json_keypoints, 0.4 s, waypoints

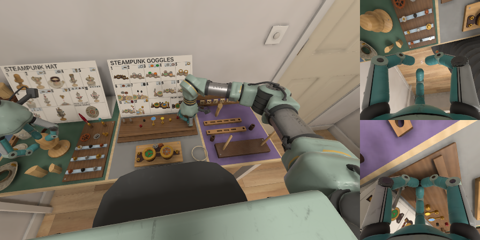R 524 -114 816, 0 0 -100, -53 85 0, 6, tips 0 -11 132, 9 5 133, -10 6 132. L 346 374 1035, 0 0 -100, 26 -97 0, 25, tips 0 20 133, 18 -10 133, -18 -10 133. Base. Head -8 52. Camera 100 -9 1386, 61 -9 -79, -14 -99 0
{"right": {"points": [523.8, -114.6, 935.8, 531.1, -125.6, 815.8, 517.2, -103.1, 815.8], "thumb": [0.0, -11.2, 132.3], "index": [9.4, 5.2, 132.5], "middle": [-10.1, 5.5, 132.2]}, "left": {"points": [345.5, 374.7, 1154.7, 351.3, 352.9, 1034.7, 339.8, 396.1, 1034.7], "thumb": [0.0, 20.3, 133.1], "index": [17.8, -10.1, 132.6], "middle": [-17.5, -10.2, 132.5]}, "base": [0.0, 0.0, 0.000], "head": [-0.140, 0.907]}

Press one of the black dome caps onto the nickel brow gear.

{"right": {"points": [505.6, -89.3, 990.0, 511.3, -97.4, 870.0, 500.1, -80.8, 870.0], "thumb": [0.0, -8.7, 130.7], "index": [4.9, 2.7, 129.1], "middle": [-6.1, 3.9, 129.0]}, "left": {"points": [345.4, 374.8, 1154.7, 351.2, 353.1, 1034.8, 339.8, 396.1, 1034.7], "index": [18.4, -10.5, 132.6], "middle": [-17.7, -10.2, 132.4]}, "base": [0.0, 0.1, 0.000]}
